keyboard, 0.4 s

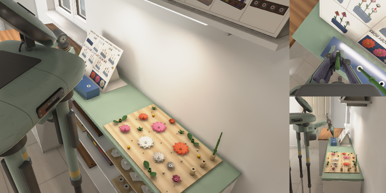R -420 759 1342, 9 93 37, 97 0 -25, 8. Base. Camera 878, 4 59 81, 100 -7 0

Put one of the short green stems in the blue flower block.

> r1 z20
